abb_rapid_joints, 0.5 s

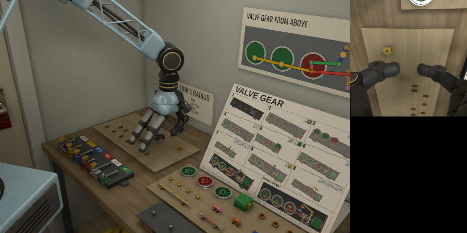R joints -22 58 -53 104 -120 -51 -24, 694 -168 77, -1 0 -100, -81 58 1, 28, tips 0 -26 157, 30 124 157, 0 25 160, -30 125 157. Torso joints 596. Base. Camera -212 -430 612, 87 23 -44, 26 -97 1
MoveAbsJ [-22.2,58.1,-52.5,104.1,-120.3,-51.4,-24.0], vmax, fine, tool0;
g_MoveTo 27.8;
Set_thumb [0.0,-26.5,157.5];
Set_index [30.3,124.4,156.9];
Set_middle [0.0,24.6,160.4];
Set_ring [-30.3,124.8,156.9];
Set_torso [596.3];
Set_base [0.0,0.0,0.0];

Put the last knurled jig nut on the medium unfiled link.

MoveAbsJ [-15.9,62.9,-48.9,96.7,-119.7,-50.8,-31.8], vmax, fine, tool0;
g_MoveTo 27.1;
Set_thumb [0.0,-26.4,157.5];
Set_index [30.3,123.8,157.6];
Set_middle [0.0,24.5,160.5];
Set_ring [-30.3,125.0,156.8];
Set_base [0.2,0.0,0.0];
